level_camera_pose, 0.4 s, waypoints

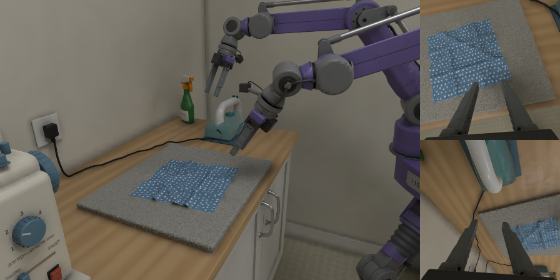R 2 250 1126, -36 91 -18, 59 8 -80, 46. L 73 338 790, -45 86 25, 53 3 85, 43. Camera 457, -1 37 93, 100 2 0
R501563532464591482559508420046 L518585448455586525553503585043

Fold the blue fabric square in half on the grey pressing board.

R488567514461592490533504406042 L518588453455586525553503585036
